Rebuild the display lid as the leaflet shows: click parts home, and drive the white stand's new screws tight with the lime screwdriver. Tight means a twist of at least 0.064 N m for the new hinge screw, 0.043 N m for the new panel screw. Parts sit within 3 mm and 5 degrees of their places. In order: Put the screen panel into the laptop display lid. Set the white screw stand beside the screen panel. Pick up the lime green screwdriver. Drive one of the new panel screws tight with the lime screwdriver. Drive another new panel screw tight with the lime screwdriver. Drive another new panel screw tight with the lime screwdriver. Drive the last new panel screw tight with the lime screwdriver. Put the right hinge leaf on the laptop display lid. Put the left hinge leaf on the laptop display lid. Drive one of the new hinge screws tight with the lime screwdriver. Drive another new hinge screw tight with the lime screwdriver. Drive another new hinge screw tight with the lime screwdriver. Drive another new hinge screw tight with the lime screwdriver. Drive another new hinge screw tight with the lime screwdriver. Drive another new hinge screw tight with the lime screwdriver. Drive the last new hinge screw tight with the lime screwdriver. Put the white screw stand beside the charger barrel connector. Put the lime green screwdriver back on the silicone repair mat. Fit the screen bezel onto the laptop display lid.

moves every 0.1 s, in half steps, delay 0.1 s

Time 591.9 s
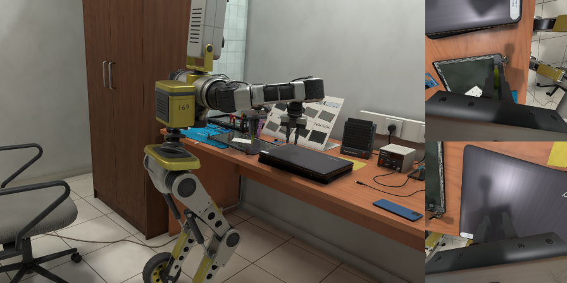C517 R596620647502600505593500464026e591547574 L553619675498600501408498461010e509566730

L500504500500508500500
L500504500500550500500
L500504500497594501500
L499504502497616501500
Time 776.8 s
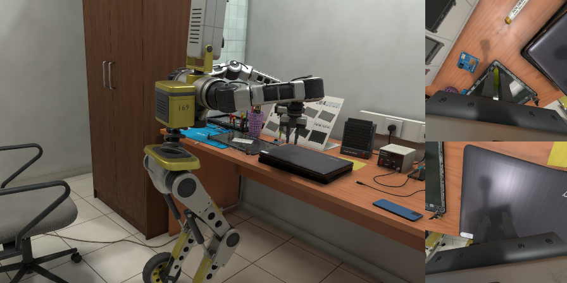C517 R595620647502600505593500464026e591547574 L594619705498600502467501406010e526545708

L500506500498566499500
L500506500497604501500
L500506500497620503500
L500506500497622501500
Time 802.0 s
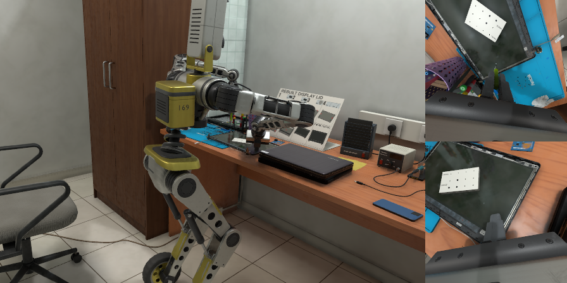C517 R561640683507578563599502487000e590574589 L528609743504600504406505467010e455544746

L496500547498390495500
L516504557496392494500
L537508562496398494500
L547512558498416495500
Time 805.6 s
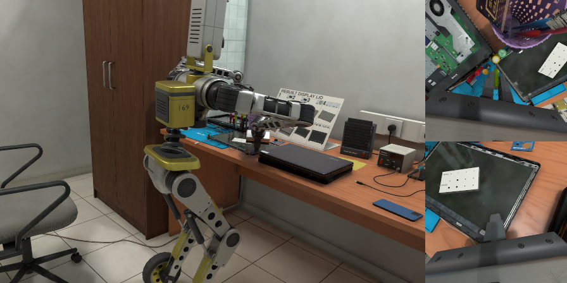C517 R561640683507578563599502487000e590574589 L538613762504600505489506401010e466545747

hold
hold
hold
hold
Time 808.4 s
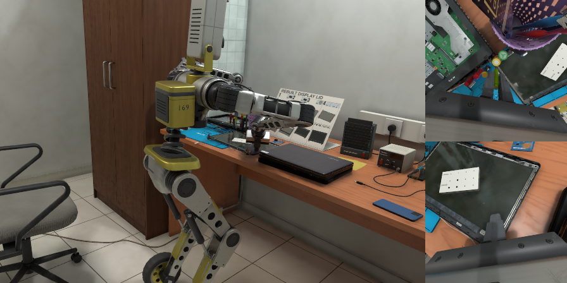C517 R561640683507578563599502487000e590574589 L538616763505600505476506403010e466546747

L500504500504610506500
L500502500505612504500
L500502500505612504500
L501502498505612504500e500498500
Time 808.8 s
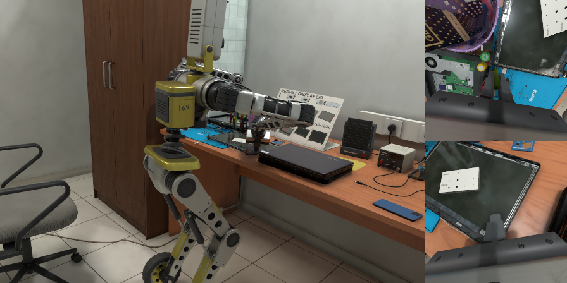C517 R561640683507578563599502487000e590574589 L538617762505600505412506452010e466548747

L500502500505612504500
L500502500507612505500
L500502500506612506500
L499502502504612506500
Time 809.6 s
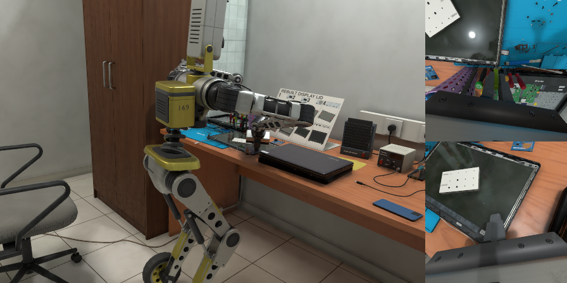C517 R561640683507578563599502487000e590574589 L538617762505600504461498592010e465549747

L499502502506612506500e500502500
L501502503506612506500
L501502503507612505500
L501502503505612504500e500500500
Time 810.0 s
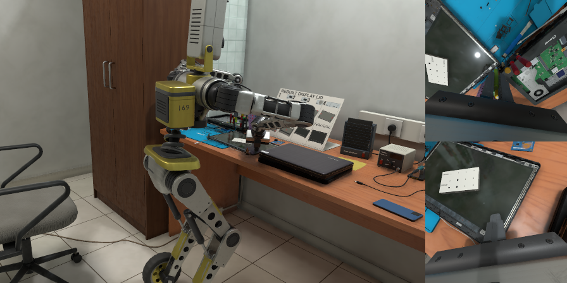C517 R561640683507578563599502487000e590574589 L538617763505600505542494590010e465550747

L501502503505612504500
L502502501506612506500
L502502501506612506500
L502502501505612504500e500500500
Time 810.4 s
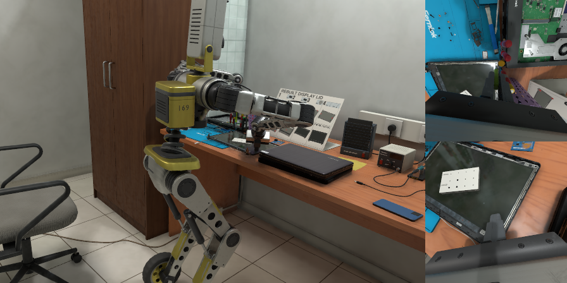C517 R561640683507578563599502487000e590574589 L538617763505600505596494529010e465550747

L499502502505610504500
L500502500507610505500
L502502501506612506500
L502502501504612506500
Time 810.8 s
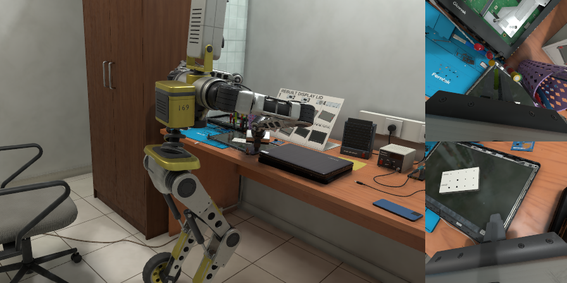C517 R561640683507578563599502487000e590574589 L538617763505600505586498449010e465551748

L502502501504612506500e504498499
L502502501505604504500
L502502501503566503500
L500502500502524501500
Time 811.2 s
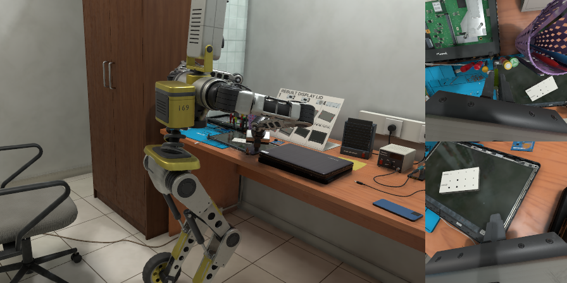C517 R561640683507578563599502487000e590574589 L538617763505600504533502406010e465551747

hold
hold
L502498501
L502494501
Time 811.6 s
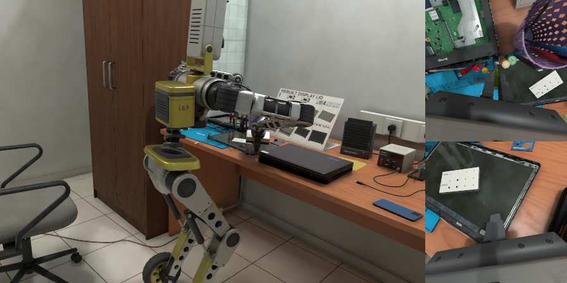C517 R561640683507578563599502487000e590574589 L538617763505600505532503405010e465551747

R500504500 L502492501
L500490500500492500500
L500492500497450497500
L500494500495406496500
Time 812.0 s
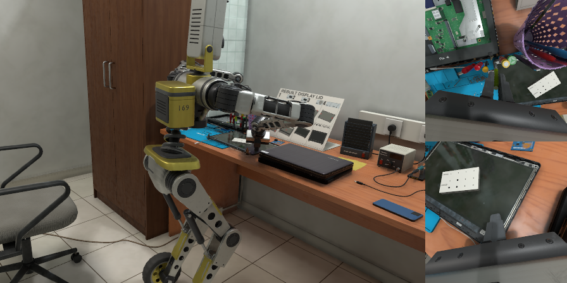C517 R561640683507578563599502487000e590574589 L538615763505600505546502411010e465550747

L500494500493384495500e503490499
L500494500496380494500
L500494500496380494500
L497496501494380494500
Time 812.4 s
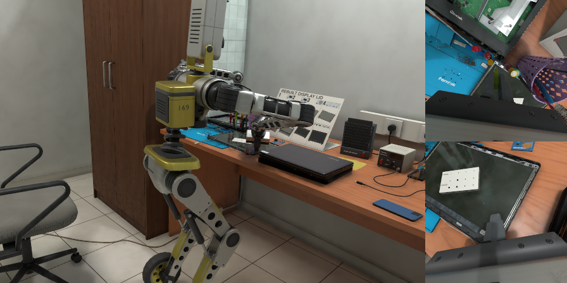C517 R561640683507578563599502487000e590574589 L538614763505600505598496478010e465549747

L497496501494380494500
L500498500494380494500e503490499
L501500498493380495500
L501500498493380495500
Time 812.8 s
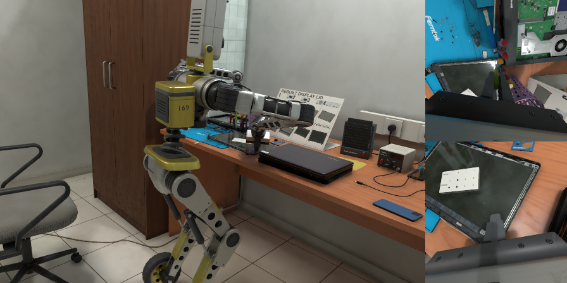C517 R561640683507578563599502487000e590574589 L538613763505600504577493563010e465548747

L498502499496380494500
L500502500496380494500
L500500500494380494500
L501500498493380495500e503492499
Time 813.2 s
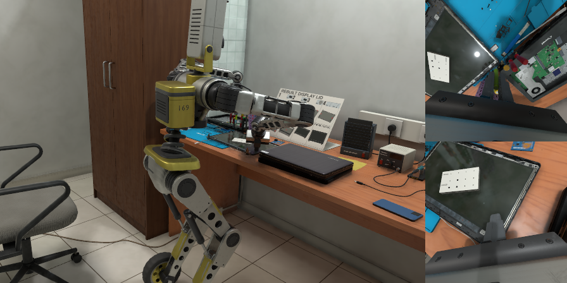C517 R561640683507578563599502487000e590574589 L538613763505600505499495600010e465548747

L501500498493380495500
L502500501496380494500
L500500500496378494500
L500500500494378494500e503492499
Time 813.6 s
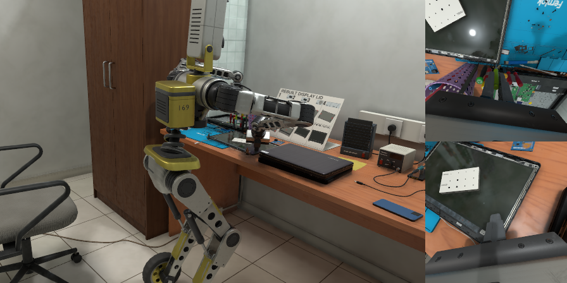C517 R561640683507578563599502487000e590573589 L538613762505600505421501561010e465547747

L502500501493380495500
L504500501493380495500
L502502501493380495500
L500500500496380494500
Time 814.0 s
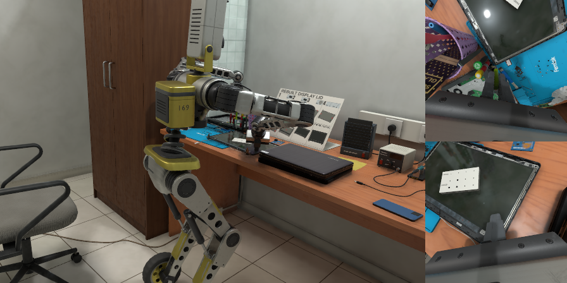C517 R561640683507578563599502487000e590574589 L538613762505600504403506476010e466546747

L500500500496380494500e503492499
L502500501494380494500
L502500501493380495500
L499500502493388495500
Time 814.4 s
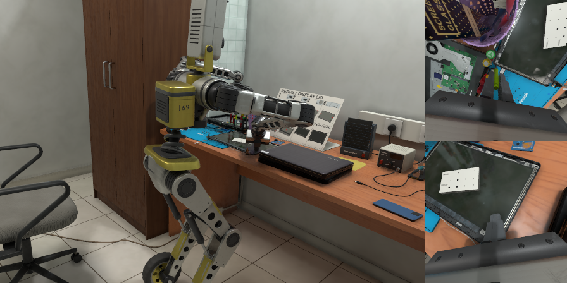C517 R561640683507578563599502487000e590574589 L538613762505600505458506409010e466545747

L499500502497428497500
hold
L500500500500496500500
hold
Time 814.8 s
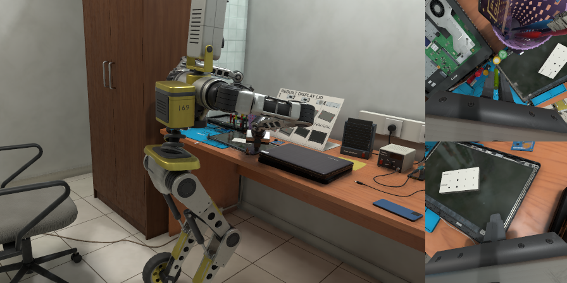C517 R561640683507578563599502487000e590574589 L538613763505600505489505401010e466545747

hold
L500508500
L500516500500498500500
L500518500
L502514501e504498499
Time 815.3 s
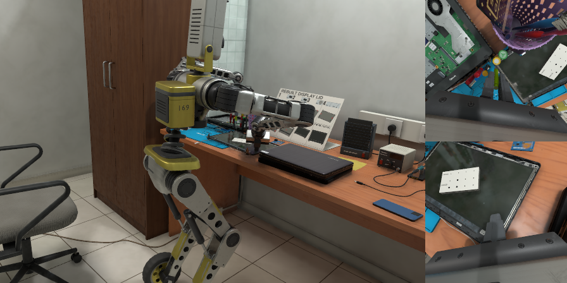C517 R561640683507578563599502487000e590574589 L538616763505600505490505401010e466546747

L499510502
L499506502
L500506500
L500506500500508500500
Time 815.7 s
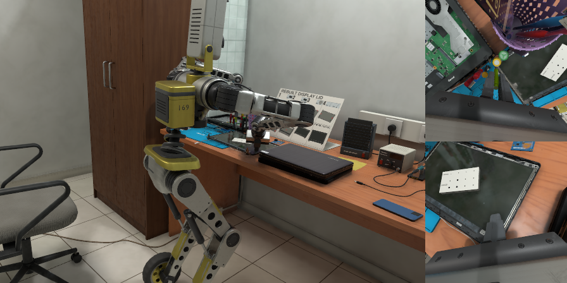C517 R561640683507578563599502487000e590573589 L538617763505600505490505401010e466546747

L500506500501550503500
L500506500504594506500
L500506500506616506500
L500506500505622504500e496504501
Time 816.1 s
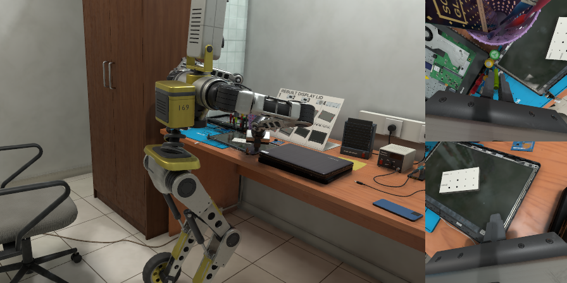C517 R561640683507578563599502487000e590574589 L538617763504600505437506422010e466547747

L500506500505622504500
L500504500507622505500
L498504499506622506500
L498506499506622506500e502502501
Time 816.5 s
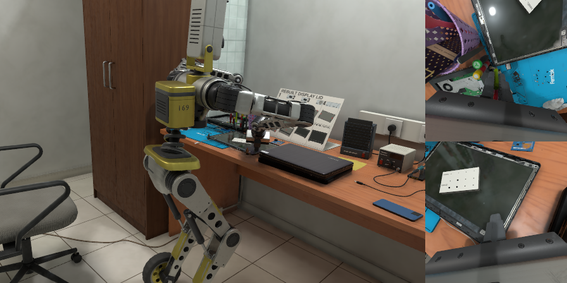C517 R561640683507578563599502487000e590574589 L538617762505600505400505501010e466548747

L497506501506620506500
L497506501504620506500
L499504502504622506500
L499504502506622506500e500500500
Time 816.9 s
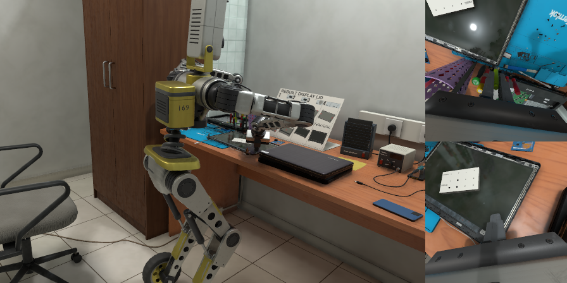C517 R561640683507578563599502487000e590574589 L538617762505600505438499579010e465548747

L499504502507622505500
L499506502505622504500
L499506504504622506500
L499506502506620506500
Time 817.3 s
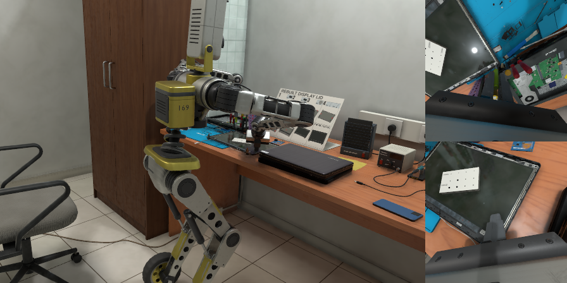C517 R561640683507578563599502487000e590574589 L538617763505600504524495597010e465549747

L499506502506620506500e500502500
L499506502507622505500
L501504503506622506500
L501504503506622506500e500502500
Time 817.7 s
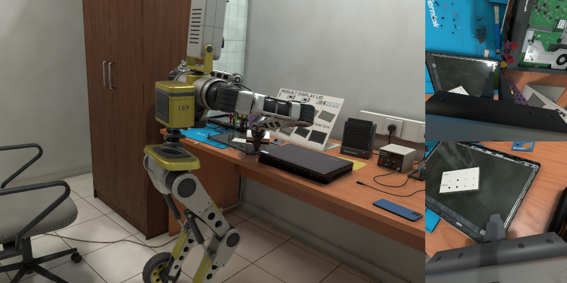C517 R561640683507578563599502487000e590574589 L538617763505600505595494531010e465550747

L501506503506622506500
L501506503506620506500
L501506503506620506500e498500499
L499504502506622506500
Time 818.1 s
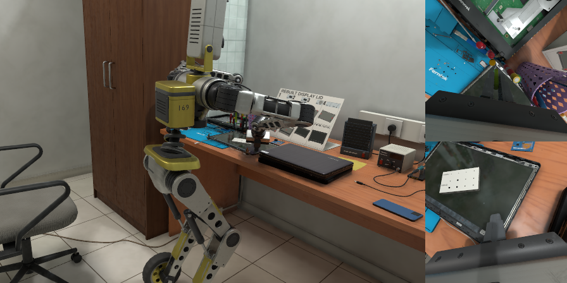C517 R561640683507578563599502487000e590573589 L538617763505600505589498455010e465550747

L499504502506622506500
L500506500504614506500
L500506500503572503500
hold
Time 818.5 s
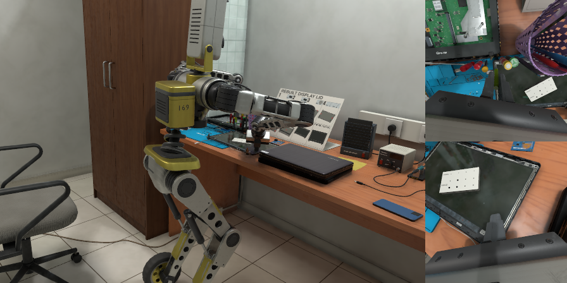C517 R561640683507578563599502487000e590573589 L538617763505600504534503406010e465551748

hold
hold
L499504502
L499500502500490500500
L499496502498474499500
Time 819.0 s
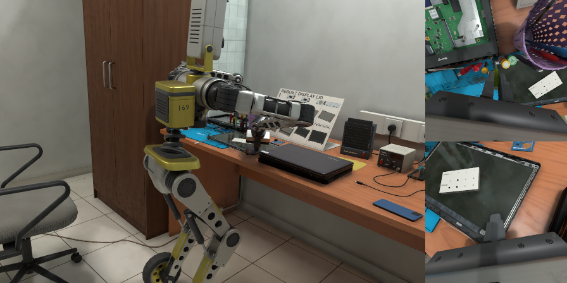C517 R561640683507578563599502487000e590574589 L538617763505600505535503406010e465551748

L500496500499446497500e503488499
L502496501497418497500
L500498500495398496500
L497500501494386494500
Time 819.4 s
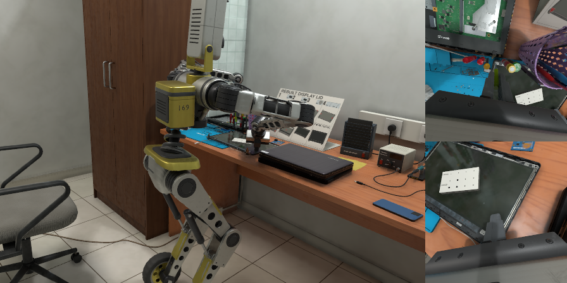C517 R561640683507578563599502487000e590574589 L538616763504600505580499439010e466550747

L498502499494382494500
L500502500494380494500
L500500500494380494500e504492499
L500500500496380494500
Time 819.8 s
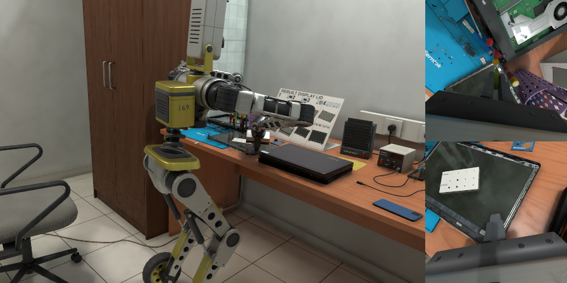C517 R561640683507578563599502487000e590574589 L538616763505600504597494524010e465549747

L500498500495380496500
L498500499493380495500
L500500500494380494500
L501502498494380494500e498494499
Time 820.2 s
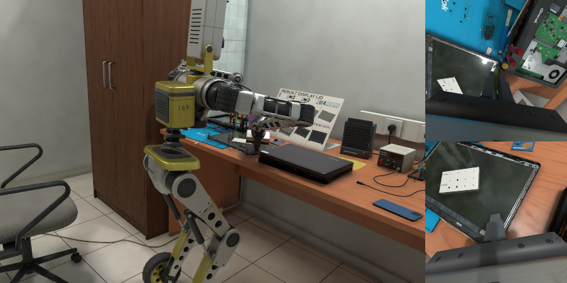C517 R561640683507578563599502487000e590574589 L538616763505600505542494591010e465549747

L501502498496380494500
L501500498496380494500
L500500500493378495500
L500500500493378495500e501492498
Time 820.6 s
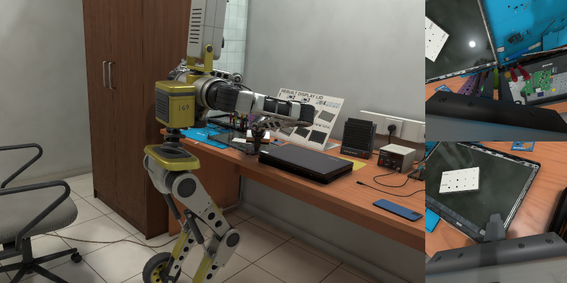C517 R561640683507578563599502487000e590574589 L538616762505600505455498589010e465548747

L502500501494380494500
L502500501496380494500
L500500500495380496500
L502500501493380495500e503494499
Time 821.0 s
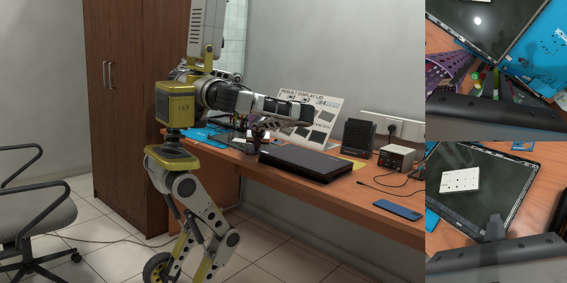C517 R561640683507578563599502487000e590574589 L538616762505600505402504520010e466547747

L502500501494380494500
L502500501496380494500
L502500501495380496500e505492498
L502500501493380495500
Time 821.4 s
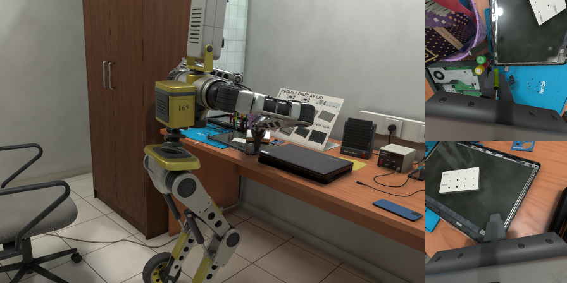C517 R561640683507578563599502487000e590574589 L538616763505600505423507436010e466546747

L500500500494378494500
L499502502496386494500
L499506502497430497500
L500508500498476499500
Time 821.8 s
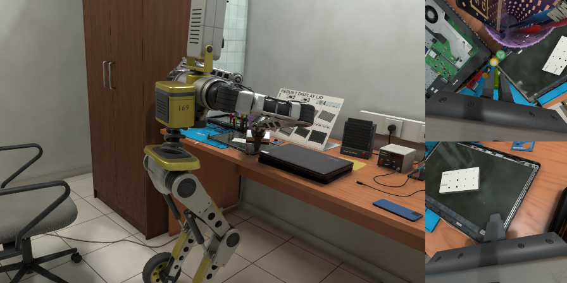C517 R561640683507578563599502487000e590574589 L538617763505600505488506401010e466546747

L500506500
L500506500500508500500
L500506500501550503500e498498499
L500506500505594504500
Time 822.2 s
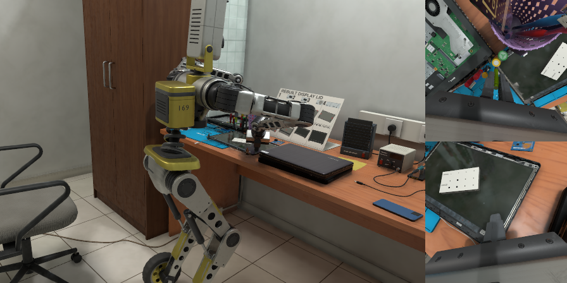C517 R561640683507578563599502487000e590574589 L538617763505600505475506403010e466546747

L500506500504616506500
L498506499506622506500
L498506499506624506500e496504501
L498506499506624506500
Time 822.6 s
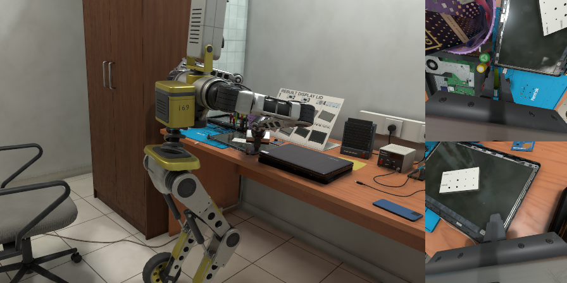C517 R561640683507578563599502487000e590574589 L538617762505600505410506458010e466547747

L500506500504622506500
L499506502504622506500
L499506502505622504500e496502501
L499506502505622504500
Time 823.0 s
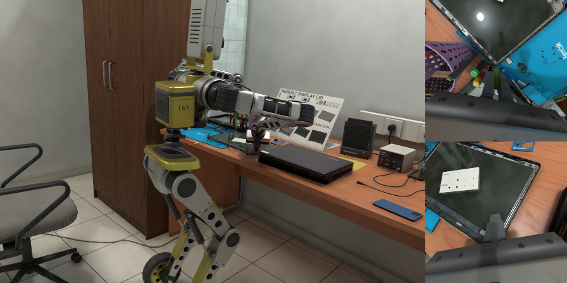C517 R561640683507578563599502487000e590574589 L538617762504600504410502544010e466548747

L500506500507624505500
L499506502507624505500
L499506502505622504500e496502501
L499504502504622506500
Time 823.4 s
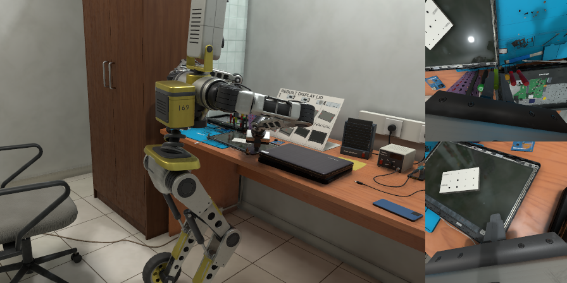C517 R561640683507578563599502487000e590573589 L538617762505600505479497598010e465549747

L499504502506622506500
L499506502506622506500
L501506503507622505500e500502500
L501506503505622504500
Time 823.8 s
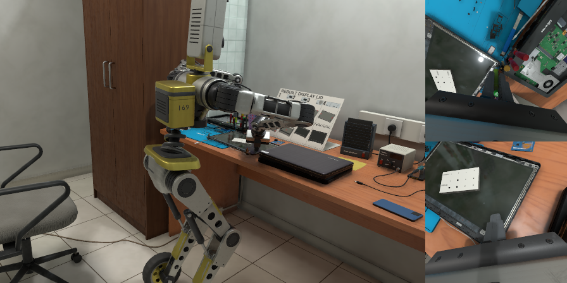C517 R561640683507578563599502487000e590574589 L537617763505600505563493577010e465549747

L501506503504622506500
L501504503506622506500
L501504503506622506500e500502500
L499506502507622505500
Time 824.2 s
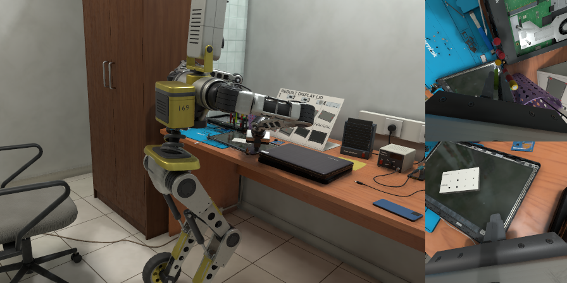C517 R561640683507578563599502487000e590574589 L538617763505600505600495498010e465550747

L500506500506622506500
L502506501506622506500e504498499
L502506501506622506500
L502504501504614506500
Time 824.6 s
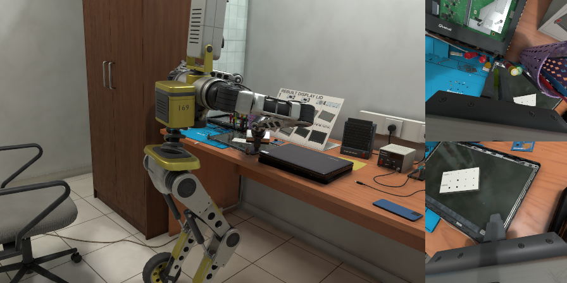C517 R561640683507578563599502487000e590573589 L538617763505600505561501421010e465550747

L500504500503572503500
L499504502502528501500
hold
hold
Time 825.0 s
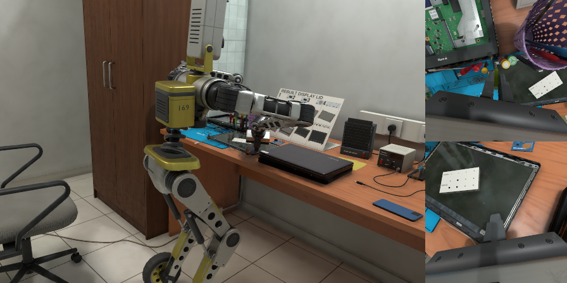C517 R561640683507578563599502487000e590574589 L538617763505600505532503405010e465551747

L500500500
L500496500500492500500
L499494502498450499500
L501496503495404496500
L502500501494384494500e498496499
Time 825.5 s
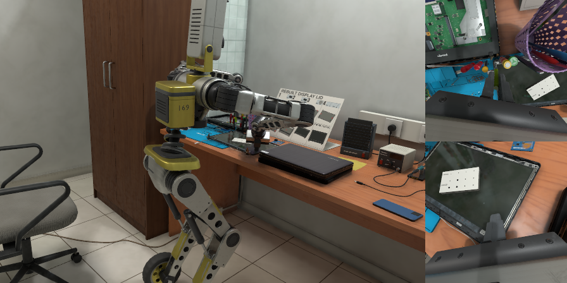C517 R561640683507578563599502487000e590574589 L538616763504600505555502417010e465550747

L500502500494380494500
L498500499496380494500
L498500499495380496500e498496499
L498500499494380494500
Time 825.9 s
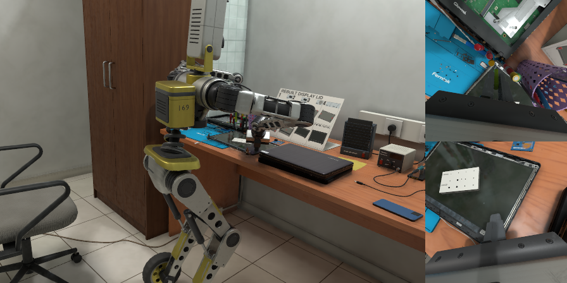C517 R561640683507578563599502487000e590573589 L538616763505600505599496490010e465550747

L500500500494380494500e498494499
L500502500494380494500
L502500501494380494500
L500500500496380494500e503492499
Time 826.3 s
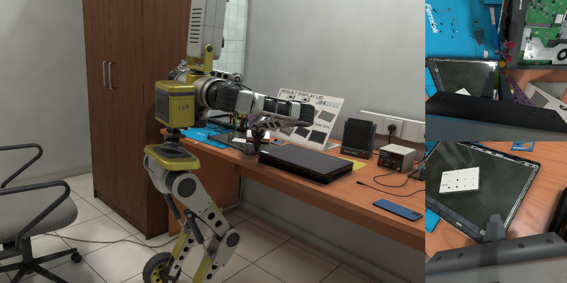C517 R561640683507578563599502487000e590573589 L538616763505600505569493572010e465549747

L498500499495380496500
L501498498494380494500
L501500498494378494500
L501502498493380495500
